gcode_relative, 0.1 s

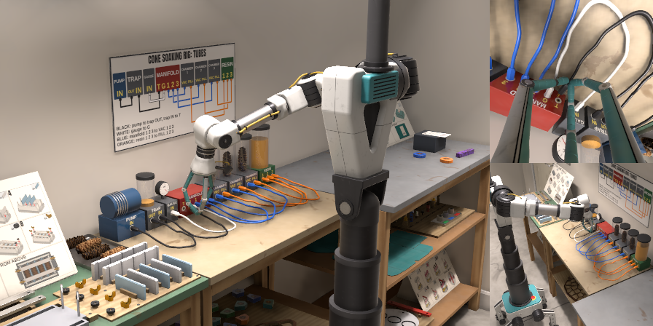R 636 -28 885, 19 1 -98, -5 100 0, 0, tips 0 -12 198, 1 2 199, -4 1 196. Base. Camera -891 1451 1634, 64 -72 -26, -75 -66 0

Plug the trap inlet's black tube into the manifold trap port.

G91 G1 X0.0 Y0.0 Z0.0 A0.0 B0.0 C0.0 S43.1
